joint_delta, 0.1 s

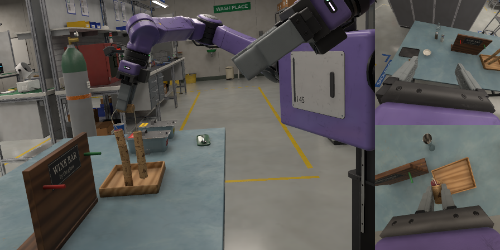R joints 136 55 55 105 69 93 47, 551 -285 252, 35 -10 -93, -49 -87 -10, 22. L joints 150 99 66 129 -65 -77 -146, 473 321 375, 79 -32 -52, -39 -92 -3, 94. Torso joints 752. Base. Camera 693 754 409, -29 -93 -22, -94 32 -9

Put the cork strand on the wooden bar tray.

R477565455515447465540478
